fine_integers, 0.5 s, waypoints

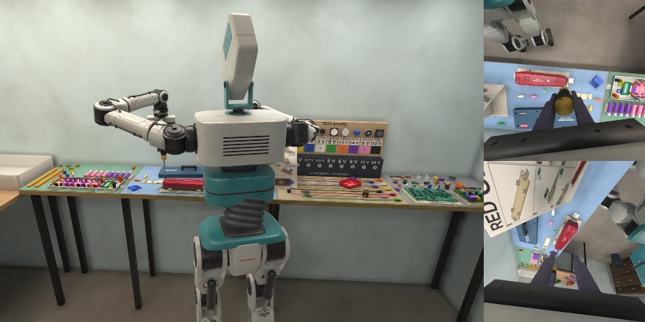R 400 18 242, 0 68 -73, -100 0 0, 44. L 435 291 223, 0 0 -100, 5 100 0, 35. Base. Camera -1049 264 712, 91 -23 -35, -24 -97 2
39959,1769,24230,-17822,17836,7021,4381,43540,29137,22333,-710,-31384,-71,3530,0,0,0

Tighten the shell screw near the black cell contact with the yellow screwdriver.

40006,1802,24202,-17814,17853,7012,4381,43424,29484,22907,8374,-30273,6,137,-1,2,1
